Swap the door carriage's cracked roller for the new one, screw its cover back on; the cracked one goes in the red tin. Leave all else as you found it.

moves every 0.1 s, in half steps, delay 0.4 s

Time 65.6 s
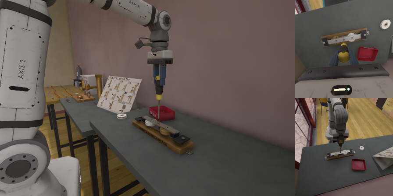C514 R514524398502600501432500573030e442458338

R500502500497378499500
R500502500499378498500
R501502497499380498500
R502502499499380498500
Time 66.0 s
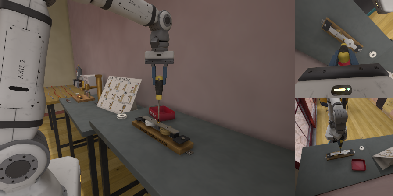C514 R514524398500600502400500498030e442458338

R502502499499378498500
R502502499499378498500
R500502500499380498500
R500502500499380498500
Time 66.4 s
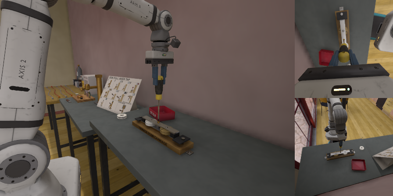C514 R513523398499600502434501424030e443458338

R500502500499386498500
R502502499500424500500
R502502499500468500500
hold
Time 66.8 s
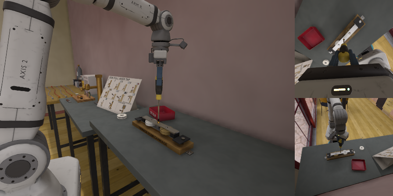C514 R513523398498600501502501400030e443458339

hold
R500494500
R500488500499508498500
R500488500499546498500
